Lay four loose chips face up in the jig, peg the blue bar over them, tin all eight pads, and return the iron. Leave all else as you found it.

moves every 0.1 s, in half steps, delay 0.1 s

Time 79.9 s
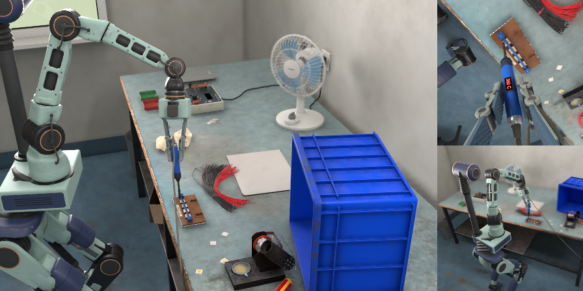C528 R459718649497594466599500490021e382614672

hold
R500500500
R500490500
R502480498
R516482490
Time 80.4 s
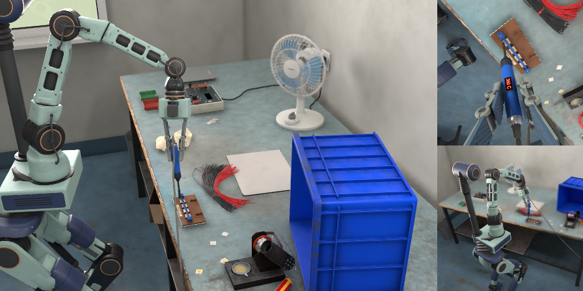C528 R459717649497594466599500490021e381614672

R527494484
R522508489
R507516494
R500514500
R500510500
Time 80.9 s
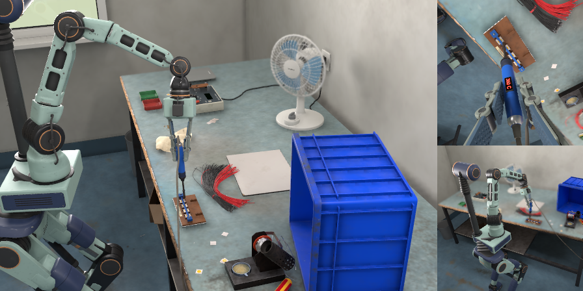C528 R463717646496594466599500489021e385616673

hold
hold
hold
hold
hold
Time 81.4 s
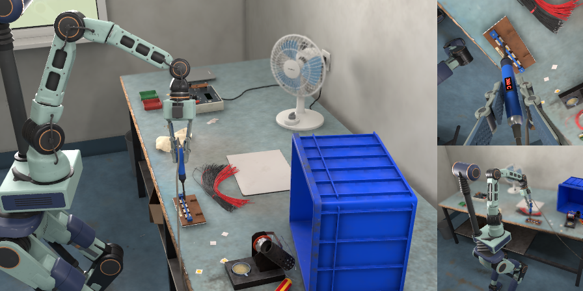C528 R463718646497594466599499490021e385616673

hold
hold
hold
hold
hold
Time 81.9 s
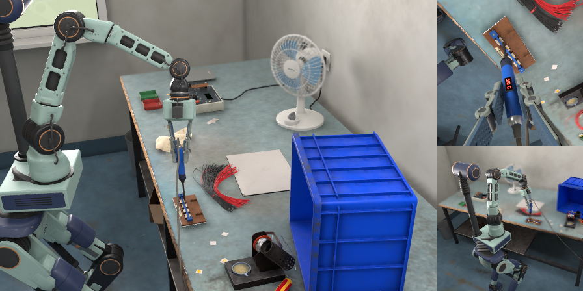C528 R463718646497594466599499490021e385616673

hold
hold
hold
hold
hold
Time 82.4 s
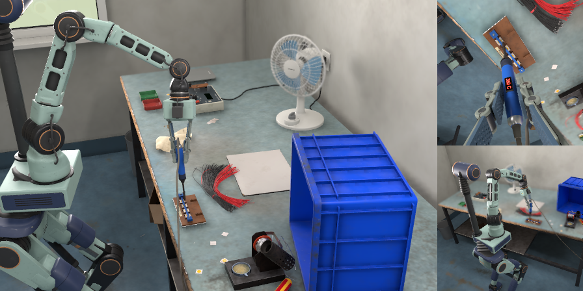C528 R463718646497594466599499490021e385616673

hold
hold
R500500502
R500490502
R502480498
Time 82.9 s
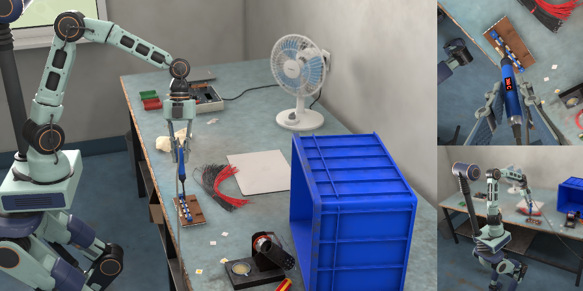C528 R463718647497594466599499490021e385616673

R505482483
R508492472
R508506478
R504516491
R500516500
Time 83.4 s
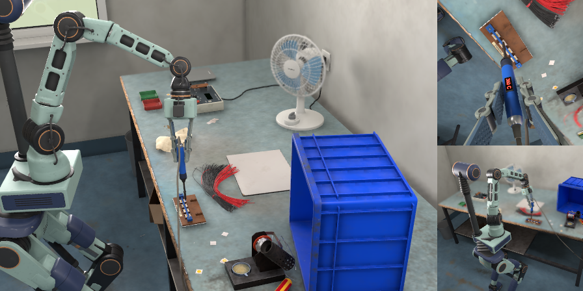C528 R464716642497594466599500489021e386616672

R500510502
hold
hold
hold
R500502500
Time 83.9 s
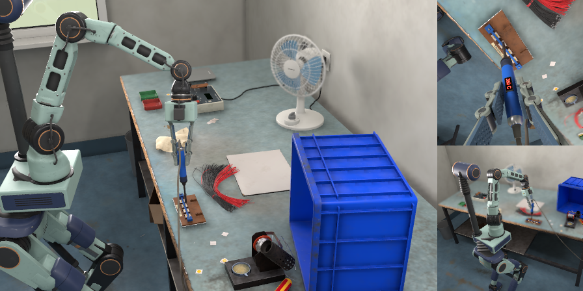C528 R464718642497594466599500490021e386616673

hold
hold
hold
hold
hold
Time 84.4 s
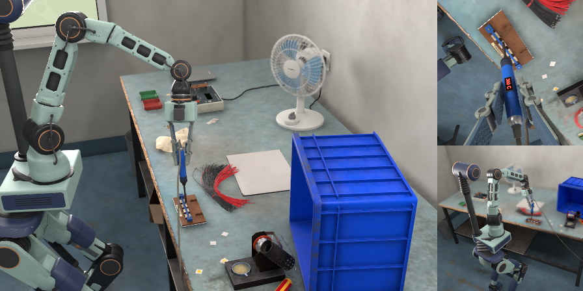C528 R464718642497594466599500490021e386616673

hold
hold
hold
hold
hold
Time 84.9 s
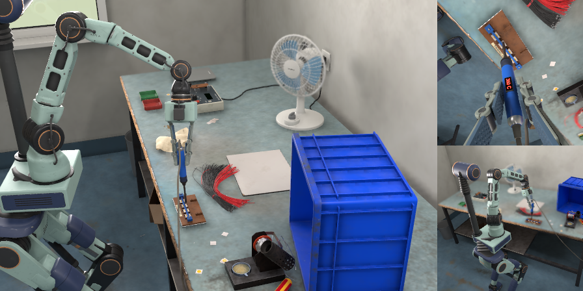C528 R464718642497594466599500490021e386616673

hold
hold
hold
R500500500
R500490500
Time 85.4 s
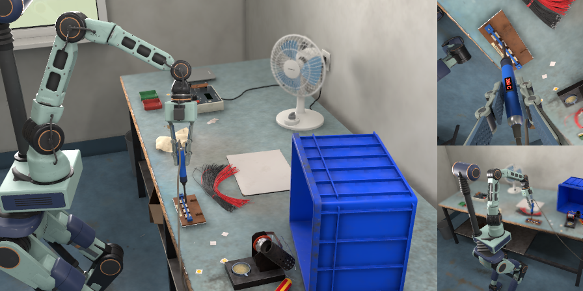C528 R464718642497594466599500490021e386616673

R498480498
R490482484
R484494473
R487506478
R494514491
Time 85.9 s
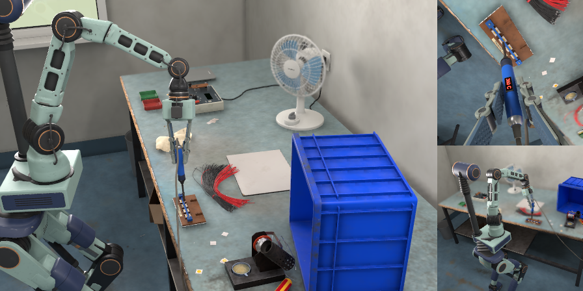C528 R462715640497594466599499490021e384615670

R500516500
R502512502
R500504500
hold
hold
